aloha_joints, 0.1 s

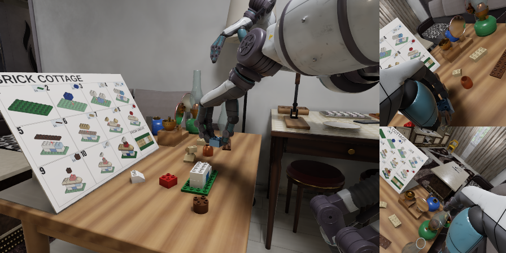R joints 134 60 -60 133 82 -102 69, 579 -197 1095, 0 0 -100, 100 0 0, 119, tips 21 -14 152, 30 130 154, 6 130 155. L joints 148 66 -114 129 71 -48 39, 643 183 854, 0 -3 -100, -84 54 -1, 25, tips 22 -36 153, 33 -82 154, 9 -81 154. Torso joints 269. Camera 673 792 1024, 8 -97 -23, -100 -8 1
[2.577, 1.148, -1.998, 2.257, 1.245, -0.842, 0.685, 0.21, 0.022, -0.036, 0.153, 0.033, -0.082, 0.154, 0.009, -0.081, 0.154, 2.346, 1.042, -1.055, 2.320, 1.430, -1.786, 1.199, 1.00, 0.021, -0.014, 0.152, 0.030, 0.130, 0.154, 0.006, 0.130, 0.155, 0.269]

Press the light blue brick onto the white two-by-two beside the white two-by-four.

[2.561, 1.183, -1.990, 2.237, 1.129, -0.930, 0.881, 0.09, 0.026, -0.069, 0.140, 0.031, -0.064, 0.148, 0.008, -0.062, 0.147, 2.344, 1.042, -1.056, 2.319, 1.429, -1.785, 1.197, 1.00, 0.021, -0.014, 0.152, 0.030, 0.130, 0.154, 0.006, 0.130, 0.155, 0.270]
